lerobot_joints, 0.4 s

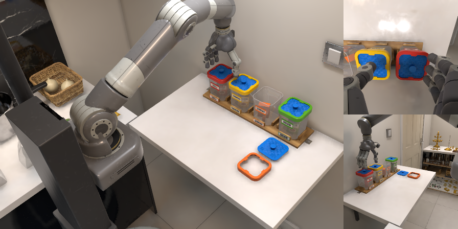R joints 14 55 33 71 -51 74 -87, 739 59 205, 0 0 -100, 4 100 0, 117, tips 0 -71 177, 30 70 179, 0 70 179, -30 70 179. Torso joints 907. Camera -301 -829 1193, 46 58 -67, 71 -70 -11
{"j1.pos": 13.8, "j2.pos": 54.7, "j3.pos": 33.2, "j4.pos": 70.7, "j5.pos": -50.8, "j6.pos": 74.1, "j7.pos": -86.6, "grip.pos": 77, "thumb_x.pos": 0.0, "thumb_y.pos": -70.7, "thumb_z.pos": 176.7, "index_x.pos": 30.3, "index_y.pos": 69.6, "index_z.pos": 178.6, "middle_x.pos": 0.0, "middle_y.pos": 69.9, "middle_z.pos": 178.5, "ring_x.pos": -30.3, "ring_y.pos": 69.8, "ring_z.pos": 178.8, "t1.pos": 907.5}

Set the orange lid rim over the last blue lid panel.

{"j1.pos": 28.4, "j2.pos": 46.8, "j3.pos": 35.6, "j4.pos": 89.1, "j5.pos": -48.7, "j6.pos": 63.5, "j7.pos": -87.0, "grip.pos": 81, "thumb_x.pos": 0.0, "thumb_y.pos": -73.8, "thumb_z.pos": 176.4, "index_x.pos": 30.3, "index_y.pos": 72.1, "index_z.pos": 178.5, "middle_x.pos": 0.0, "middle_y.pos": 71.6, "middle_z.pos": 178.2, "ring_x.pos": -30.3, "ring_y.pos": 72.3, "ring_z.pos": 178.7, "t1.pos": 906.4}
